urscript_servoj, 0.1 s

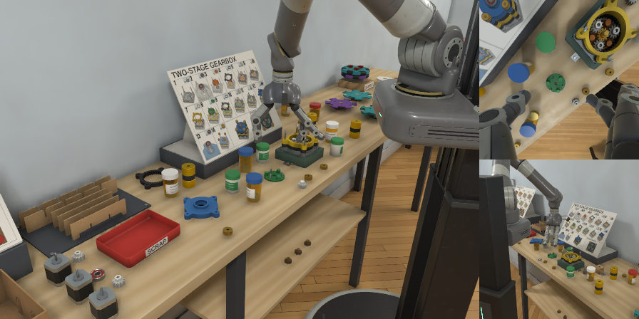R joints -41 52 -66 135 59 56 74, 415 -109 134, 0 -1 -100, -98 -21 0, 105, tips 0 -66 176, 30 116 165, 0 63 178, -30 122 159. Torso joints 892. Base. Camera 363 1117 647, 13 -89 -44, -99 -15 1
servoj([-0.7177, 0.9071, -1.1460, 2.3512, 1.0211, 0.9809, 1.2976])
rq_move(79)
set_thumb([0.000, -0.066, 0.176])
set_index([0.030, 0.116, 0.165])
set_middle([0.000, 0.063, 0.178])
set_ring([-0.030, 0.122, 0.159])
set_torso([0.892])
set_base([0.000, 0.000, 0.0000])

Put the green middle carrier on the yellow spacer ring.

servoj([-0.7166, 1.0058, -1.0544, 2.3228, 1.1641, 0.9804, 1.3977])
set_thumb([0.000, -0.066, 0.175])
set_index([0.030, 0.121, 0.160])
set_ring([-0.030, 0.125, 0.156])
set_base([0.000, 0.000, -0.0002])
